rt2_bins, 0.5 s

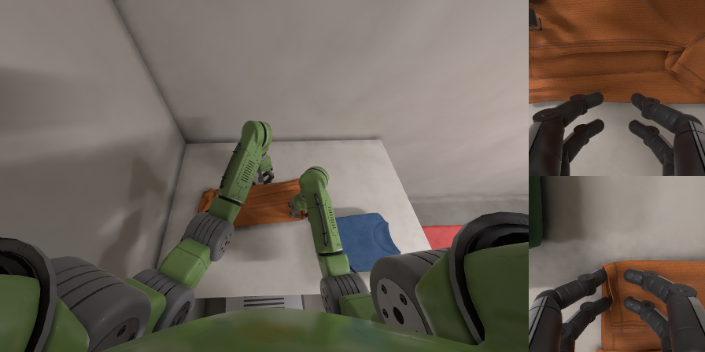R 394 -172 16, 0 0 -100, -8 100 0, 17, tips 19 -17 145, 18 16 144, -18 15 144, -18 -15 144. L 509 -3 105, 0 0 -100, -7 100 0, 30, tips 18 23 147, 18 -23 147, -18 -23 147, -18 23 146. Base. Head -3 58. Camera 101 -4 778, 53 -3 -85, -5 -100 0

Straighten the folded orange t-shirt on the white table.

0 128 132 127 128 128 128 255 128 140 124 128 112 122 128 111 122 128 146 121 128 128 128 128 128 128 194 128 128 128 128 128 128 128 128 128 128 128 128 128 128 128 128 128
